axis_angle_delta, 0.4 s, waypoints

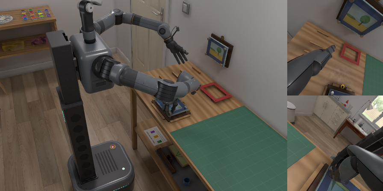R 408 -278 855, 0 -1 -100, -99 -10 0, 10, tips 17 31 123, 25 61 125, 6 55 124, -13 42 57. L 627 -20 1028, -9 -86 -50, -65 -33 68, 27, tips 58 -103 74, 33 -140 101, 6 -153 101, -22 -144 97. Base. Camera -224 -1243 1867, 34 71 -61, 90 -43 0

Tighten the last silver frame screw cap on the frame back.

right position: -0.1 0.0 0.1; rotation: 0.01 -0.01 -1.00 49.4; gripper: 0.0; thumb: 0.2 1.4 -0.4; index: -0.1 -0.8 -0.3; middle: 0.0 -0.4 -0.2; ring: 0.0 0.1 0.0
left position: -0.1 -0.1 0.1; rotation: -0.02 -0.03 1.00 0.5; gripper: 2.6; thumb: 0.1 0.0 0.0; index: 0.1 -0.3 -0.4; middle: 0.0 0.1 0.1; ring: 0.0 0.0 0.0
base: 0.0 0.0 0.0
